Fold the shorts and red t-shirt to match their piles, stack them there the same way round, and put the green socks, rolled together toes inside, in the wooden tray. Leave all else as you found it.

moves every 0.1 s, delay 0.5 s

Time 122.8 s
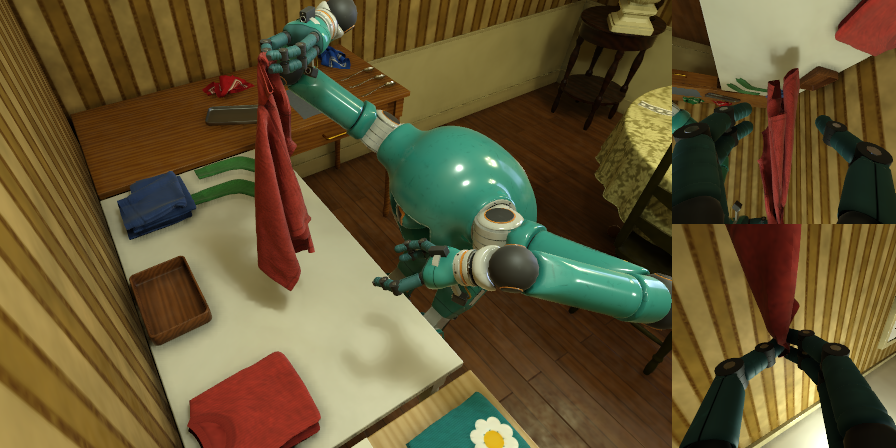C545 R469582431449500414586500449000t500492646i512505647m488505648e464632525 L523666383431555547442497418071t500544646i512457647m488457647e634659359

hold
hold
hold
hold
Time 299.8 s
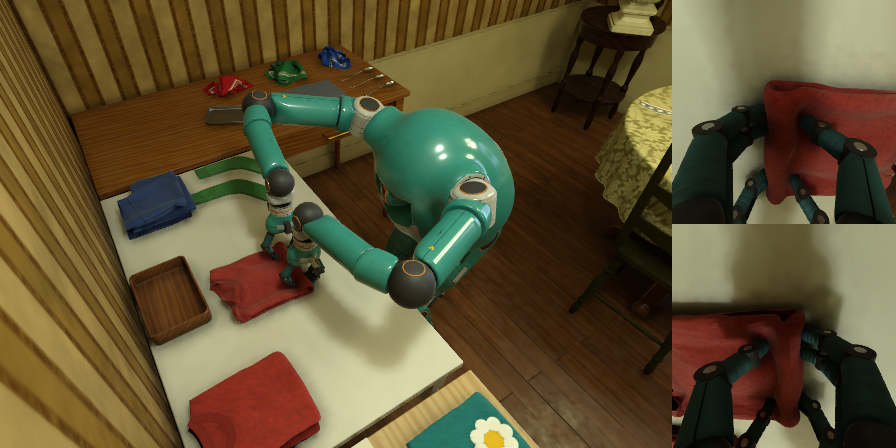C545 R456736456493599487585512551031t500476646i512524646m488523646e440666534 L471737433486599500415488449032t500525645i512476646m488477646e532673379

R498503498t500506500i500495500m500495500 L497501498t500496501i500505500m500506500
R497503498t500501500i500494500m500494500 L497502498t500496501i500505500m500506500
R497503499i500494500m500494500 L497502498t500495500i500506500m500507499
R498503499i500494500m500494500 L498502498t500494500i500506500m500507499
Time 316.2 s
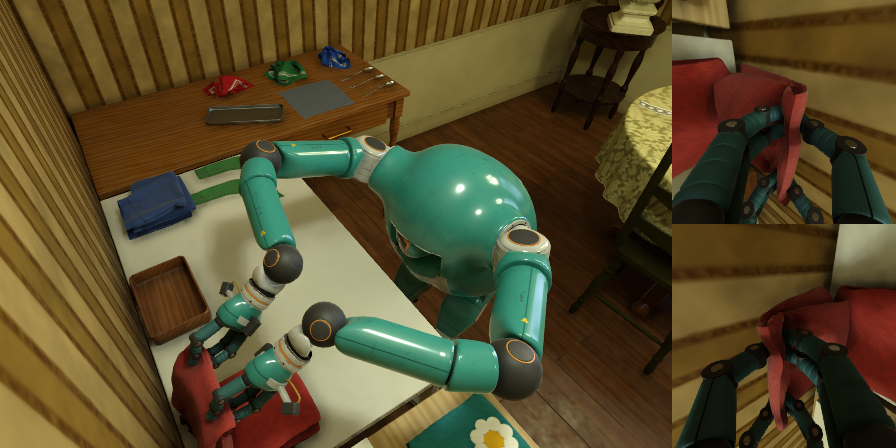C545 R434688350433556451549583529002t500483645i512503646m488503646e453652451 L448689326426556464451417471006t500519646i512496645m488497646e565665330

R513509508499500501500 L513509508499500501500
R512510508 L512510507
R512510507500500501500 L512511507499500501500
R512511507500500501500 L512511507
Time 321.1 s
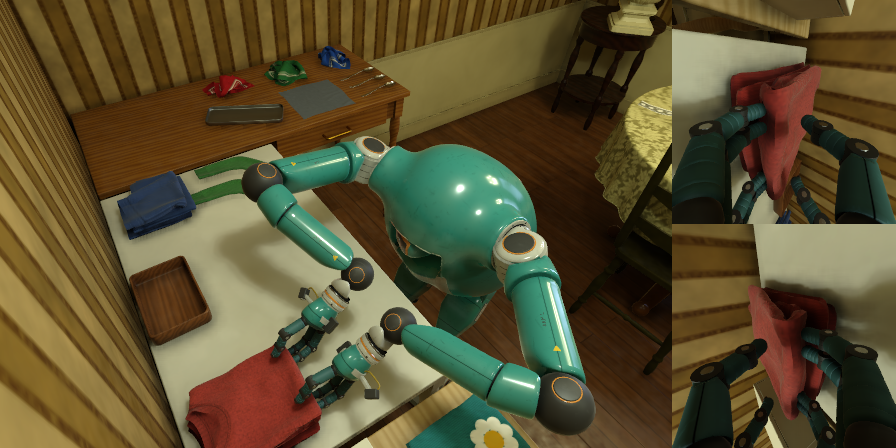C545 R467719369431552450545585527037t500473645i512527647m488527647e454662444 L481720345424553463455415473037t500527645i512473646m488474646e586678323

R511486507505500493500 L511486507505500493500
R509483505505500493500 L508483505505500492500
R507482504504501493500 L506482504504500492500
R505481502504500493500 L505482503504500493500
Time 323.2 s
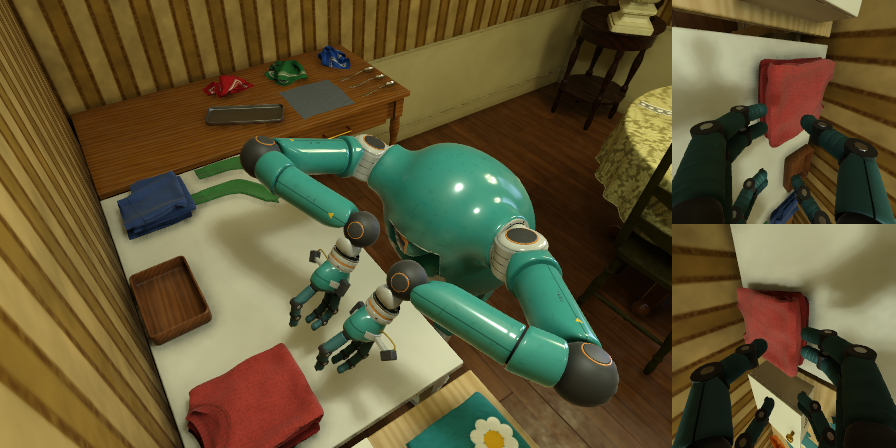C545 R477700379448576461566565539037t500473645i512526647m488526647e453650454 L491701356441576474434436461036t500527645i512474646m488474646e586660328

B497474484
B497471483
B496469482
B496467481
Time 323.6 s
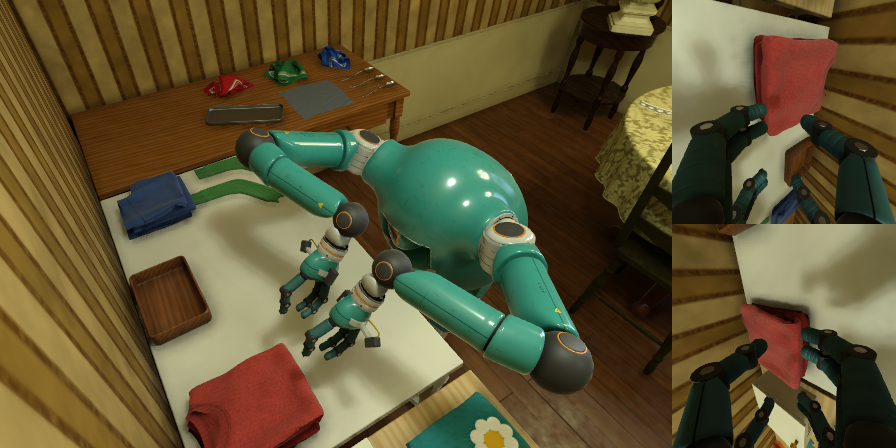C545 R470700389447576463567565537037t500473645i512526647m488526647e448650465 L483701364440576476433436463036t500527645i512474646m488474646e577660335

B496466480
B496464480
B496463479
B496462478
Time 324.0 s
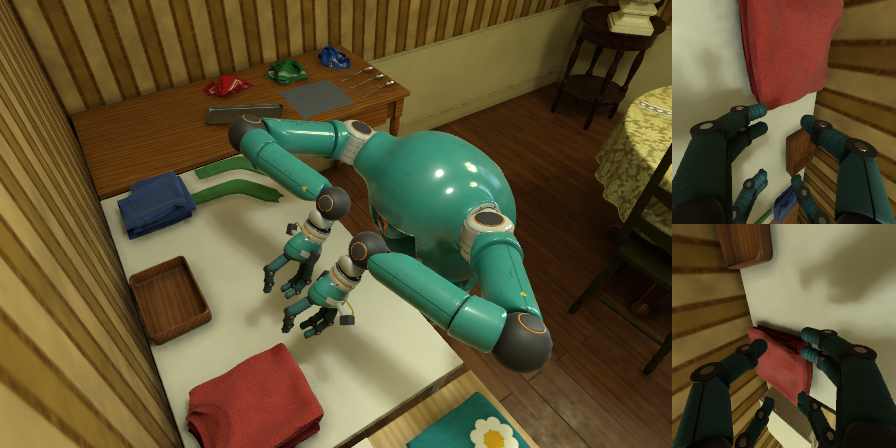C545 R460700403445576466569565533037t500473645i512526647m488526647e441650481 L472701379439576478431436467036t500527645i512474646m488474646e563660345

B496461477
B495461477
B495461477
B496461477
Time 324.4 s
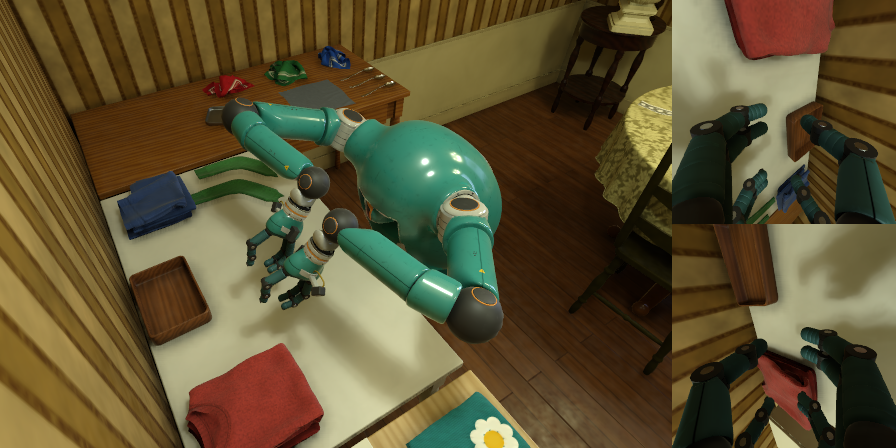C545 R448700423443576469571565529037t500473645i512526647m488526647e433650502 L458701398438576482429436471036t500527645i512474646m488474646e547660359

B496460477
B496461478
B495462478
B496464479
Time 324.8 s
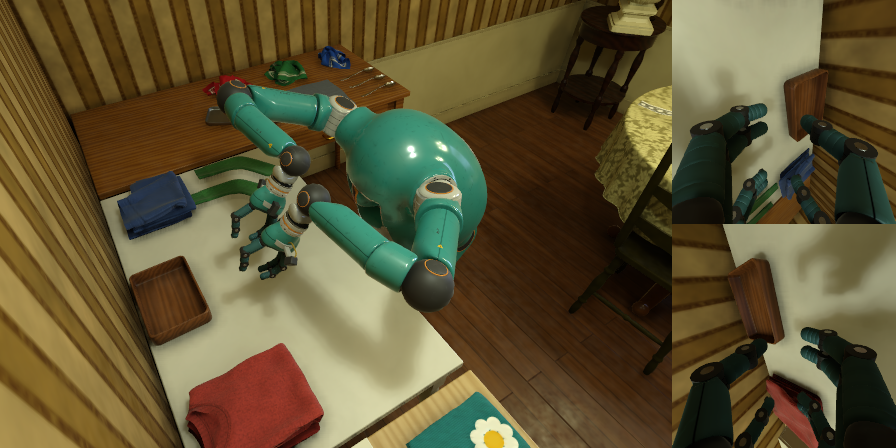C545 R435700446441576473573564524037t500473645i512526647m488526647e426650526 L444701420437576486427436476036t500527645i512474646m488474646e530660375

B496465480
B496466480
B496467481
B497469482
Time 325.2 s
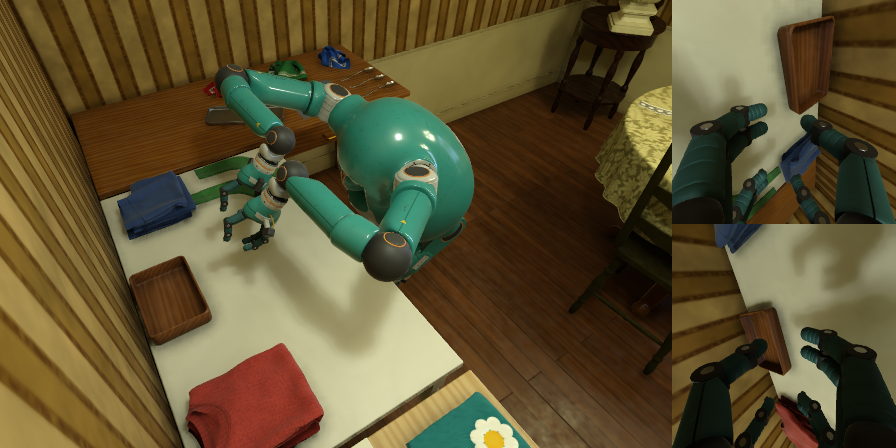C545 R424700470440576477574565519037t500473645i512526647m488526647e421650550 L431701443436576491426436481036t500527645i512474646m488474646e514660392

B497472484
L500500499 B497474485
B497476486
B498478487
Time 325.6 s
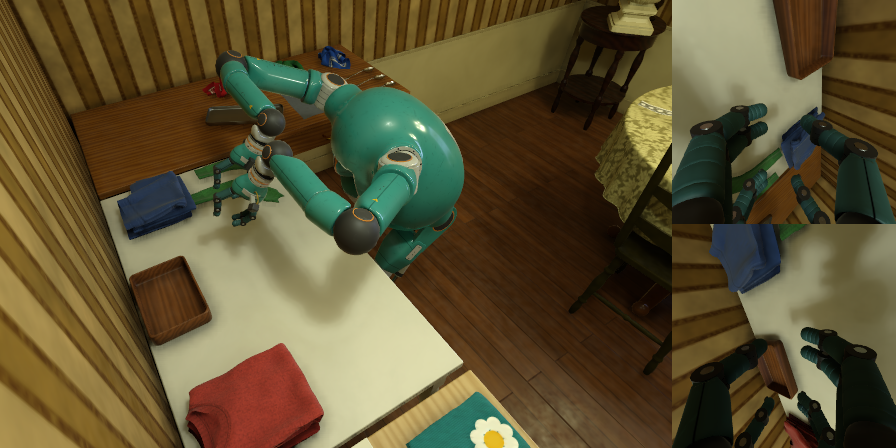C545 R416700492438576481575565514037t500473645i512526647m488526647e418650572 L422701465436576495425436486036t500527645i512474646m488474646e501660408

B498481489
B499485491
B499488493
B499490494
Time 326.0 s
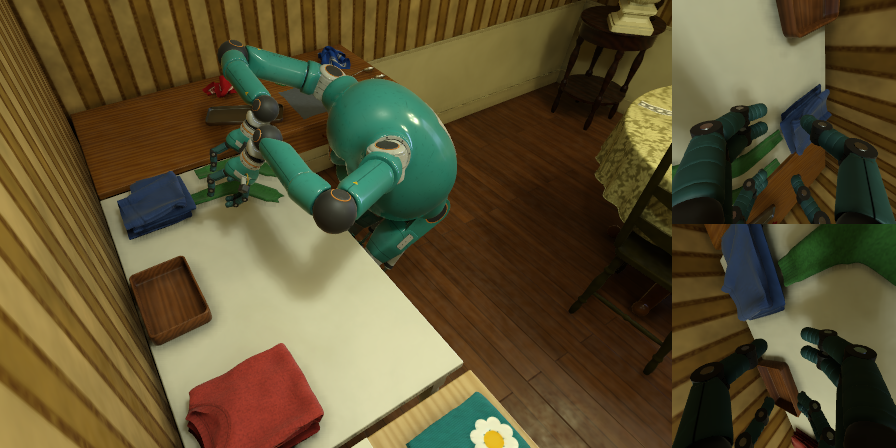C545 R411700509437576484576565511037t500473645i512526647m488526647e417650589 L415701482435576498424436489036t500527645i512474646m488474646e492660421

B499493496
B500496498
hold
hold
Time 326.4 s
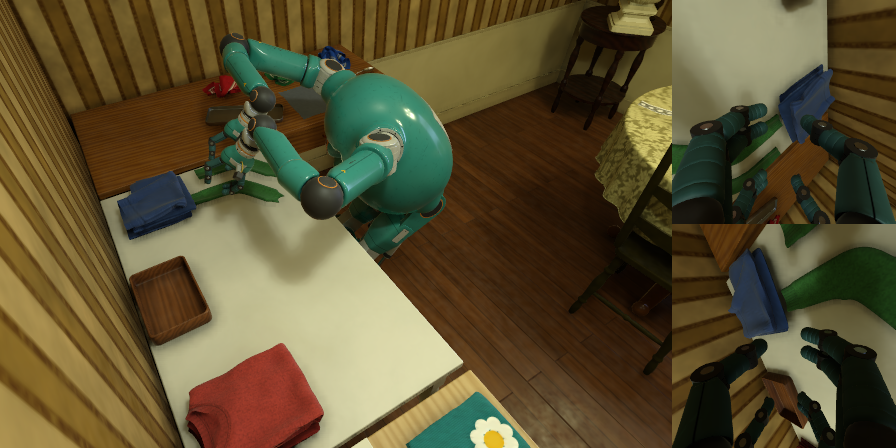C545 R408700521437576486576565508037t500473645i512526647m488526647e416650599 L411701494435576500424436492036t500527645i512474646m488474646e487660430

hold
hold
R495502508501498498500t500503500i500496500m500496500 L507501506499502497500t500497500i500503500m500503500
R489505516502497495500t500504500i500495500m500495500 L514502512499504494500t500496500i500504500m500505500
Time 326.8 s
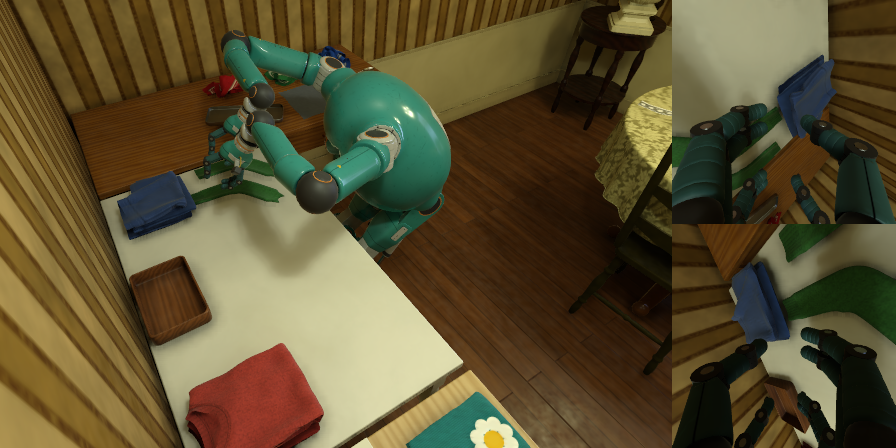C545 R407700525437576486576565508037t500473645i512526647m488526647e416650602 L410701497435576501424436493036t500527645i512474646m488474646e485660432

R483507524503495492500t500504500m500495500 L519504519498506491500t500496500i500504500
R480509528504494490500t500503499i500497499m500497499 L523506523498507489500i500502500m500502500
R480510529504493490500t500509498i500492498m500492498 L523508526498508488500t500490497i500508498m500508498
R480511527504493490500t500502500i500498500m500498500 L522509528497509488500t500498500i500501500m500502500
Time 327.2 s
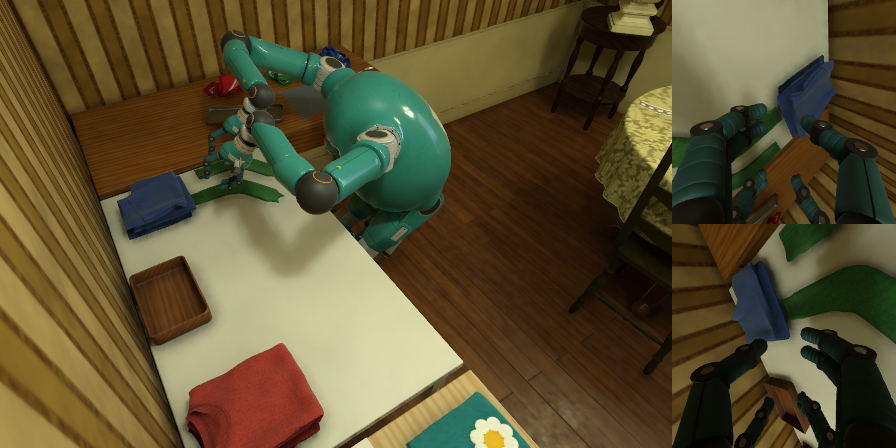C545 R407700525437576486576564508036t500473645i512526647m488526647e416650603 L410701497436577501423436493036t500527645i512474646m488474646e485660432

R481512525505493490500t500506499i500495499m500495499 L520510529497509487500t500493498i500506499m500507498e478494518
R482513522505493489500t500496501i500503501m500503501 L518511530498508487500t500504502i500498501m500497501e477494521
R485514519504493489500 L517512531498508488500
R487514517504494490500t500496501 L516513531497509488500
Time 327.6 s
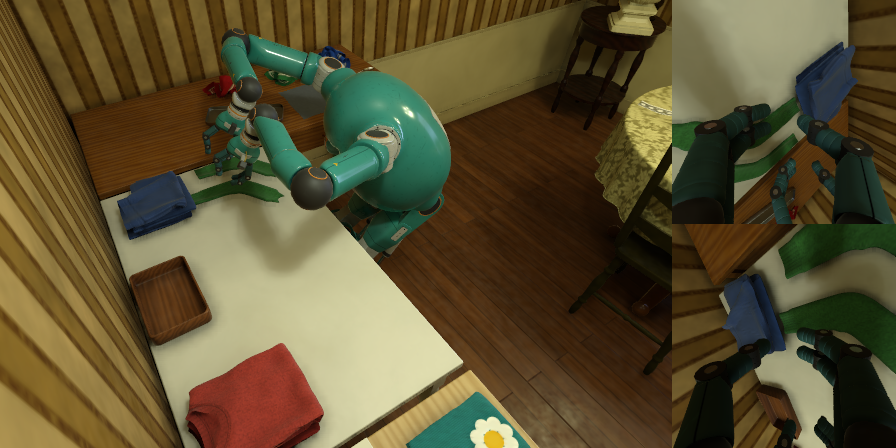C545 R400704536448584486583554517027t500477645i512521646m488521646e414655619 L419704506447585504415447502028t500523645i512478646m488478646e480658436

R488514515504494492500 L513514531497508489500
R489515513504495492500 L510515532497508491500
R490515512504495492500 L508516532497508492500
R491515510504495493500 L506517532498507492500
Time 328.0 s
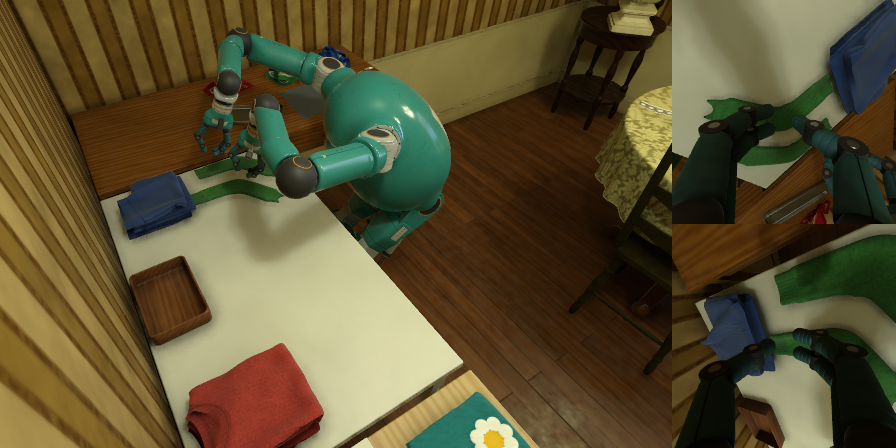C545 R392710546464592487587538530020t500481644i512518646m488518646e414659629 L428708519464593506408464515020t500519644i512481646m488482646e470656445

R491515509504495493500e499505500 L504518533498507492500
R493515508503496493500 L503518533498507492500e480508536
R494515506503496494500 L502518533498506492500
R495515505503496494500 L500518533498506493500
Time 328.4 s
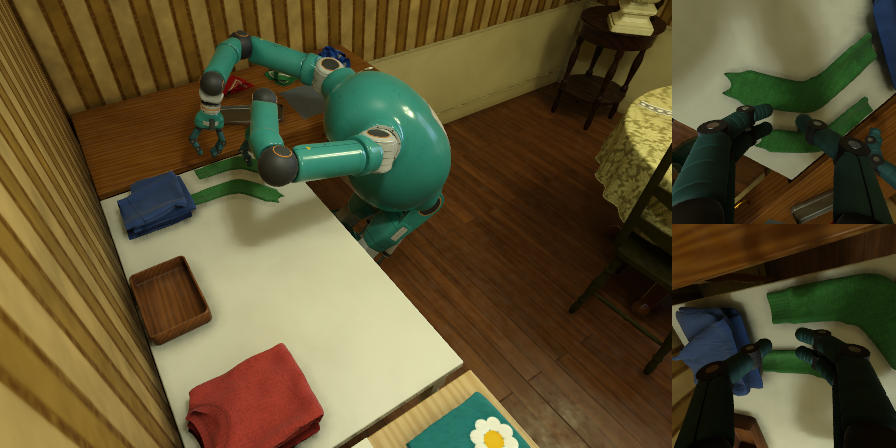C545 R387716553478597490589524539025t500478645i512520647m488520646e414663632 L434715533480598505406479528025t500522646i512480646m488479646e458658458

R496513503503497495500 L500516526498505495500
R497509501502498497500 L500511518499503497500
R499504500 L500505509500502498500
hold
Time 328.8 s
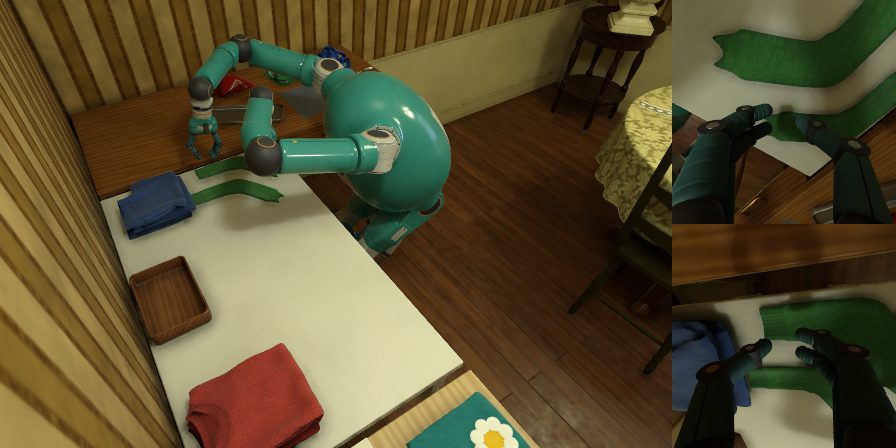C545 R384723556489599494588513546025t500478645i512520647m488520646e413666631 L437723547492600502408492539025t500522646i512479646m488479646e450662473

R500500500500500500500
L500500500
hold
R500502500 L500503500
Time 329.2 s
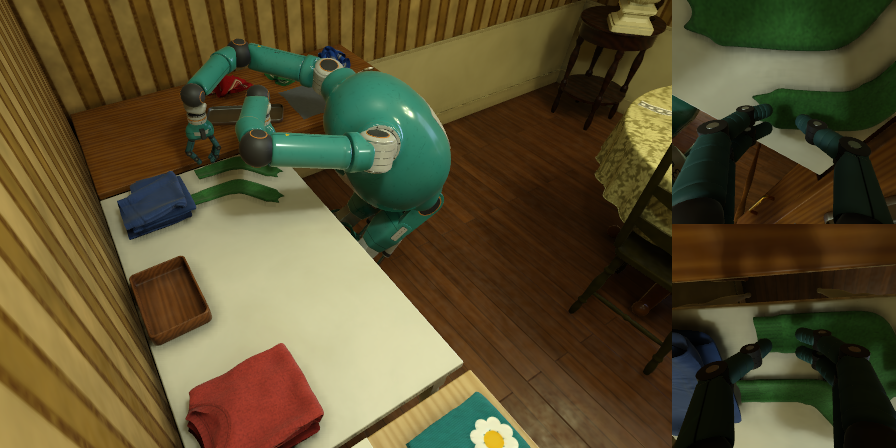C545 R383728558495600497586505550025t500478645i512520647m488520646e412668629 L437729557500600500410500544025t500522646i512479646m488479646e446666483

R500505499 L499505501
R500508498501500499500 L499508501
R500510498 L499510501
R501511498500500499500 L499510501
R501510498500500499500 L500510502
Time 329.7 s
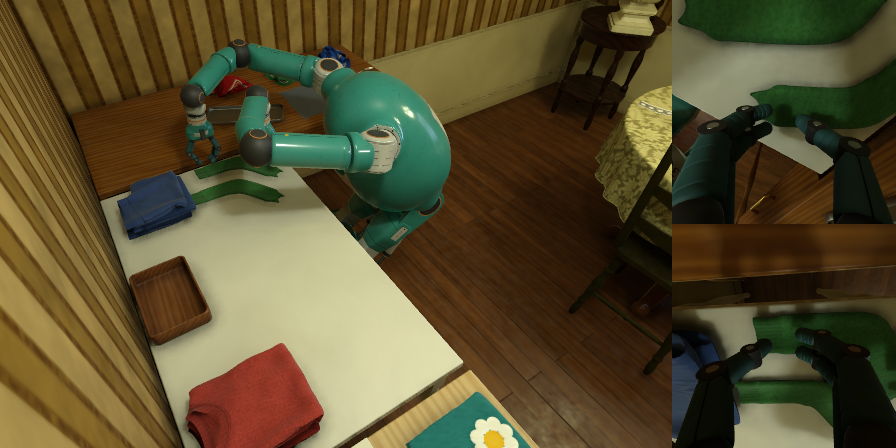C545 R383728558495600497586505550025t500478645i512520647m488520646e412668629 L437729557500600500411500545025t500522646i512479646m488479646e446666483

R501509498 L500510502
R500510498501500499500 L499510501
R500508499 L499508501
R500506499 L500506501
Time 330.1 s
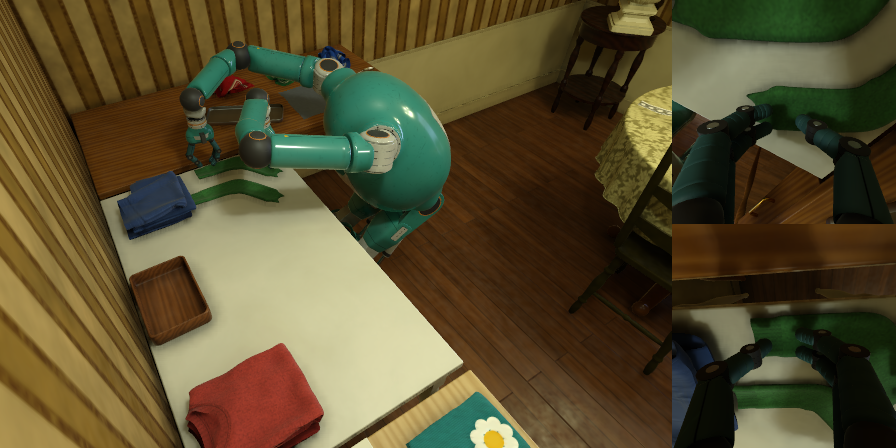C545 R383731557497600498586504550025t500478645i512520647m488520646e411671628 L437733558500600500411500545025t500522646i512479646m488479646e445668483

L500503501
Rm500501500
Lt500501500
hold
